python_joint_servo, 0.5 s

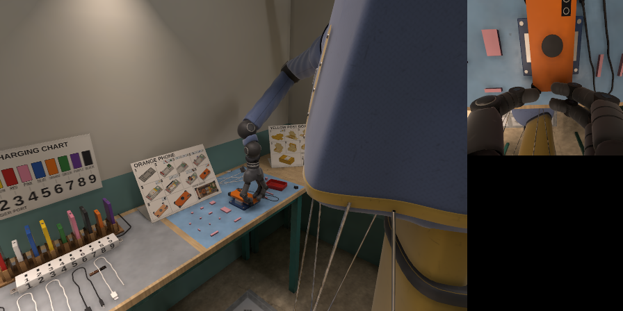R joints 74 70 -120 124 -54 -29 -99, 422 -420 52, 0 0 -100, -56 -83 0, 17, tips 0 -21 161, 15 18 160, -15 18 160. Torso joints 918. Base. Camera 155 649 676, 30 -89 -33, -95 -30 -5
arm.servo_j([1.288, 1.222, -2.087, 2.172, -0.935, -0.507, -1.733])
arm.gripper.move(0.017)
arm.move_thumb(0.000, -0.021, 0.161)
arm.move_index(0.015, 0.018, 0.160)
arm.move_middle(-0.015, 0.018, 0.160)
torso.move(0.918)
base.move(0.000, 0.000, 0.000)

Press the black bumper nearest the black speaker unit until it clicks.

arm.servo_j([1.296, 1.212, -2.081, 2.183, -0.956, -0.507, -1.706])
arm.gripper.move(0.016)
arm.move_thumb(0.000, -0.020, 0.159)
arm.move_index(0.015, 0.018, 0.161)
